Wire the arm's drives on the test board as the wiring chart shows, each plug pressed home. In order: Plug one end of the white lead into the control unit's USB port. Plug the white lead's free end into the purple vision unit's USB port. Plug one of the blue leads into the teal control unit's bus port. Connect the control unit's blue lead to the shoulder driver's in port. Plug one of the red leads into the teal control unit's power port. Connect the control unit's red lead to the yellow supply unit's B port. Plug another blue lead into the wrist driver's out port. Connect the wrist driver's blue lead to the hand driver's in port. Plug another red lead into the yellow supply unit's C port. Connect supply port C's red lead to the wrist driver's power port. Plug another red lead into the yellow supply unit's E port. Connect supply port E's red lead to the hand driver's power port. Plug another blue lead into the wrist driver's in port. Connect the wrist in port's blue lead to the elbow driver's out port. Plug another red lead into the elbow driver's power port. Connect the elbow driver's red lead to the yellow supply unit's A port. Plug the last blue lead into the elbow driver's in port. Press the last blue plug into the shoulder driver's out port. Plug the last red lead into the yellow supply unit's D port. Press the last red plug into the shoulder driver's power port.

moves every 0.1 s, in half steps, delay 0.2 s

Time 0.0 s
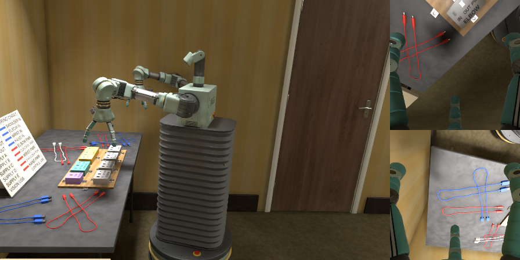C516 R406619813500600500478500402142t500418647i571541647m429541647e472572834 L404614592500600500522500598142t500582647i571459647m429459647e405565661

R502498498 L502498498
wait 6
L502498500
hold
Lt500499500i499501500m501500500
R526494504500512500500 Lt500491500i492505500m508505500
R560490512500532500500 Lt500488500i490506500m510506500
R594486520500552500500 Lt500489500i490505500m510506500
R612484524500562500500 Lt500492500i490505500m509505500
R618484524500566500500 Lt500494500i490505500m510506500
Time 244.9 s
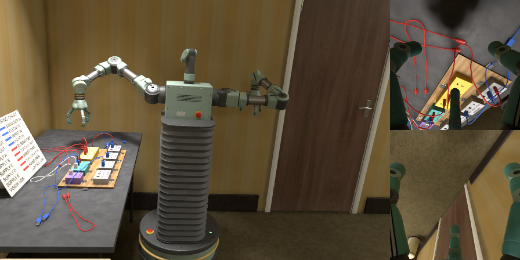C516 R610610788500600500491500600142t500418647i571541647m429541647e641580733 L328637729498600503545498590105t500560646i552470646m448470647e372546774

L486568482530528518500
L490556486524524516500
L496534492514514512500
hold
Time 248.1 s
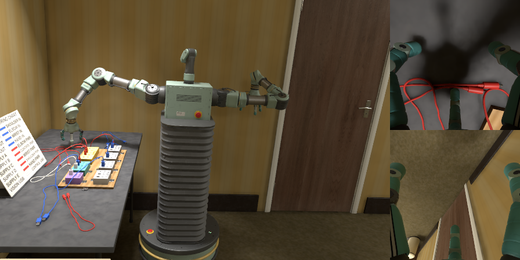C516 R609609788500600500491500600142t500418647i571541647m429541647e641580733 L311670736489595529565485575105t500560646i552470646m447470647e355564751

L494496552
L494498550
L494498552
L494498552
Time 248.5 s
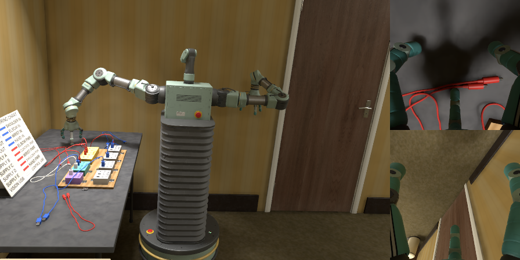C516 R609609788500600500491500600142t500418647i571541647m429541647e641580733 L309669745489595529565485575105t500560646i552470646m447470647e356564754

L496498552
L496496552
L494496550
L494496552
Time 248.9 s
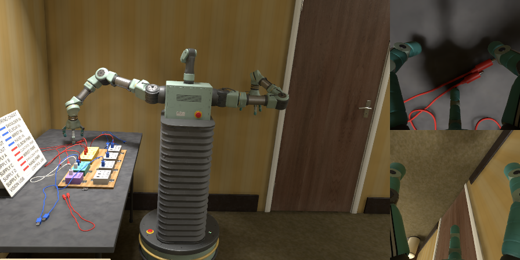C516 R609609788500600500491500600142t500418647i571541647m429541647e641580733 L307670755489595529565485575105t500560646i552470646m447470647e358564760

L494498550
L496498552e506504518
L496498552e508502518
L494496548502500500500e508508520
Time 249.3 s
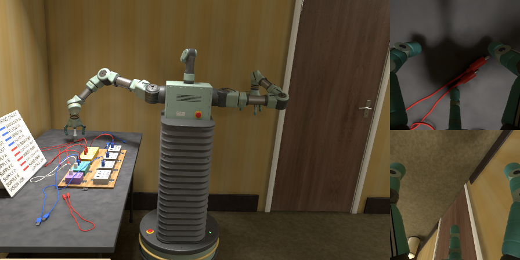C516 R609609788500600500491500600142t500418647i571541647m429541647e641580733 L306669765489595529565485575105t500560646i552470646m447470647e360565765

L496488530e508504518
L498474514e508488510
L500446502e512462506
L502428498e516450506
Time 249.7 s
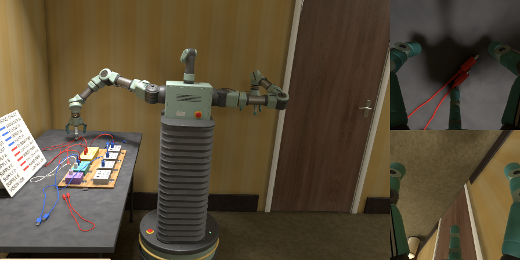C516 R609609788500600500491500600142t500418647i571541647m429541647e641580733 L305669772489595529565485574105t500560646i552470646m447470647e362566768

L502440498e514460506
L502468498
hold
hold
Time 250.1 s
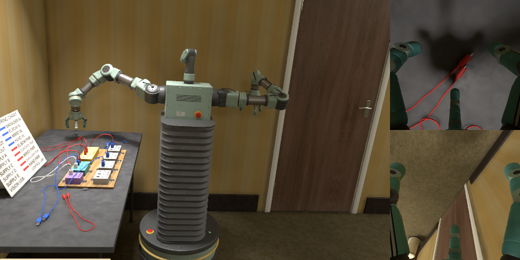C516 R609610788500600500491500600142t500418647i571541647m429541647e641580733 L306658773489595529565484574105t500560646i552470646m447470647e364558769

hold
L516504476510488484500t500495500i496503500m503502500
L530510454520474468500t500487500i489507500m510506500
L538514438526464456500i489507500m510506500
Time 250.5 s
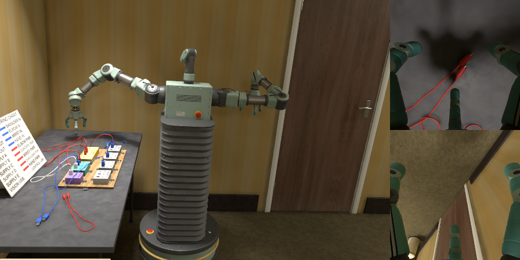C516 R609609788500600500491500600142t500418647i571541647m429541647e641580733 L306658773490595529565484575105t500560646i552470646m447470647e364558769

L538514438526464452500i489506499m510506500
L536512444522470456500t500497500i489506493m510506495
L530510454516476462500t500497500i490506490m510506492
L520504474510484476500t500491494i489506489m511506488
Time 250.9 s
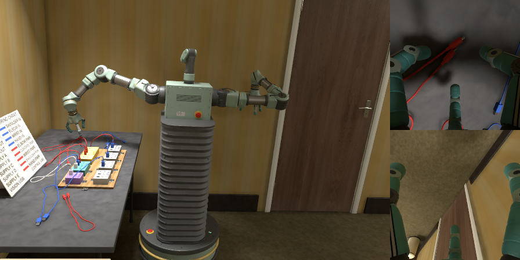C516 R609609788500600500491500600142t500418647i571541647m429541647e641580733 L313661763507590543540458581078t500548646i539477646m459476647e358559756

L510500488t500488489i490506492m511506490
Lt500488488i491506496m510506494
Lt500489492i492505499m509505498
Lm505503499
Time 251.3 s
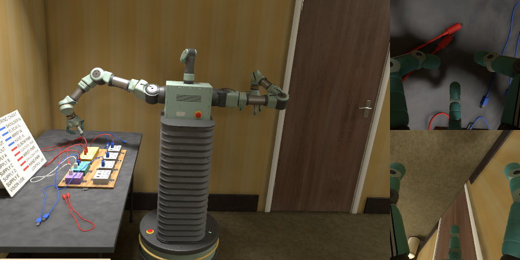C516 R609609788500600500491500600142t500418647i571541647m429541647e641580733 L316662758515586549526448582048t500536638i525485633m473485634e354563747

Lt500495499i496502500m505503500
Lt500496499
Lt500494500
L500496498t500497499i498501499m501501499
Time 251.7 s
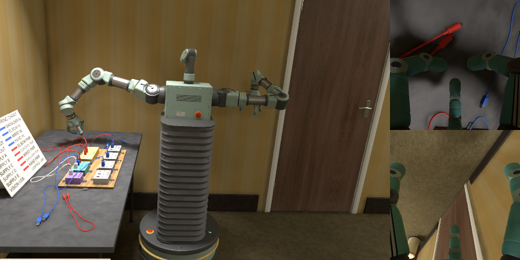C516 R609609788500600500491500600142t500418647i571541647m429541647e641580733 L316662758515586549526448582031t500527633i519489633m480489633e354563747

Lt500495498i493504496m506503496
Lt500499499i498501499m502501499
Lt500496498i494503497m506503497
Lt500499501i503498502m498499502
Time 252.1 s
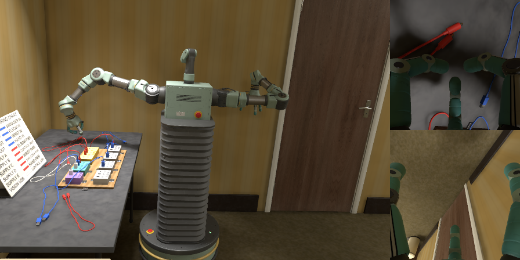C516 R609609788500600500491500600142t500418647i571541647m429541647e641580733 L316662758515586549526449582021t500521631i515492631m484491631e354563747

hold
L502498502500500496500t500509502i512493502m489494502
L502504506498496492500t500514504i517490507m483490507
L502508508498494488500t500517510i517490511m483490511
L500510508496494486500t500514512i513493511m487492511
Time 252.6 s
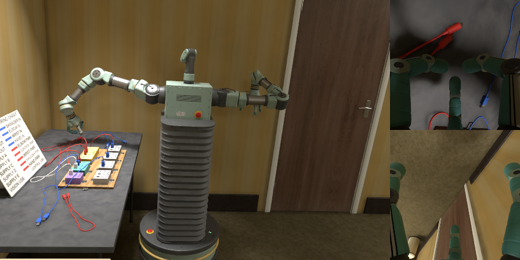C516 R609609788500600500491500600142t500418647i571541647m429541647e641580733 L316662758516586549525448582026t500522632i518490632m482490632e354563746

L500510508496494486500t500509508i508496507m492496507
L500510506496496488500i503498503m497498503
L502510506498496488500
L500508502498496490500
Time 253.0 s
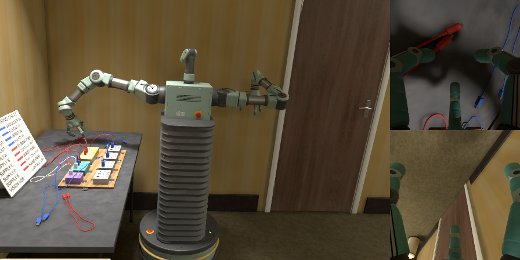C516 R609609788500600500491500600142t500418647i571541647m429541647e641580733 L316664760521585548518449584067t500541645i536479644m464479644e354566746

L500506502498496490500t500501500
L500508500498496492500
L500508500498496494500
L502506500
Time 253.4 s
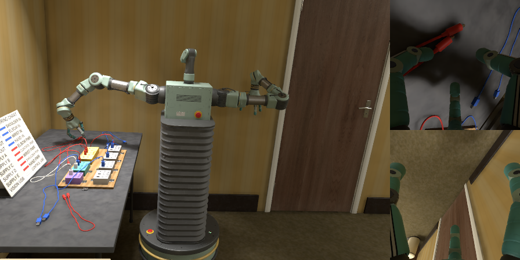C516 R609609788500600500491500600142t500418647i571541647m429541647e641580733 L316666761526584547512449585069t500542645i537478645m463478645e353570744

L502506500
L502506500
L502506500
L500504500
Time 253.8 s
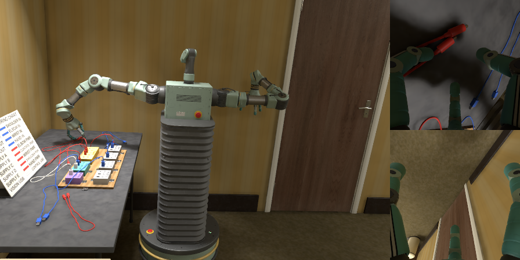C516 R609609788500600500491500600142t500418647i571541647m429541647e641580733 L316668761528584546509450586070t500543645i537478645m463478645e352572743

L500504498
L500504498
L496502500
L486500502
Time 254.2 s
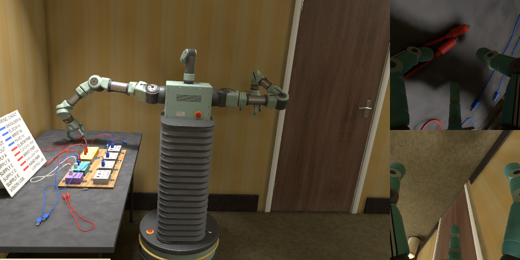C516 R609609788500600500491500600142t500418647i571541647m429541647e641580733 L316669761528584546509450586070t500543645i537478645m463478645e352574743

L476498504
L472498506
L476496504
hold
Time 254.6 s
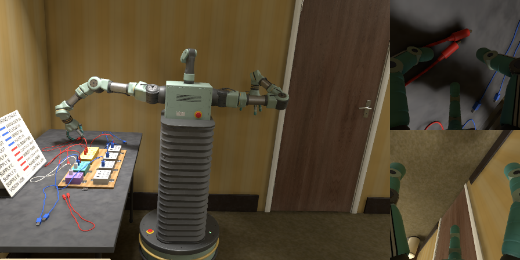C516 R609609788500600500491500600142t500418647i571541647m429541647e641580733 L314670762528584546510450586070t500543645i537478645m463478645e352576742

L496496498
hold
Lt500494494i493504490m507504490
L500498500t500490490i490506487m510506487
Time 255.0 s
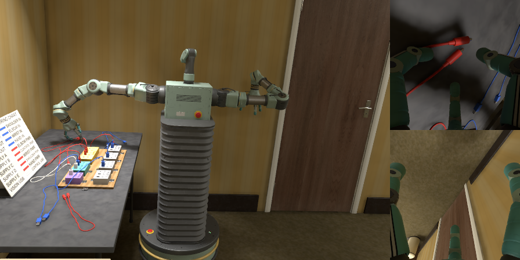C516 R609609788500600500491500600142t500418647i571541647m429541647e641580733 L311670763528584546509450586070t500543645i537478645m463478645e351579740

Lt500489488i491506489m510506489
Lt500491493i491505495m509505495
L502498498i491505499m509505499
Li495503500m505503500
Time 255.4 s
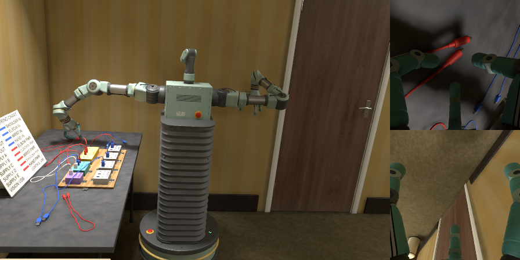C516 R609609788500600500491500600142t500418647i571541647m429541647e641580733 L310670763528584546509450586048t500533636i527484634m473484634e351579740

Lt500497499i496503500m504503500
Lt500494500i497502500m503502500
Lt500497499i499500499m501500499
Lt500497499i497502498m503502498
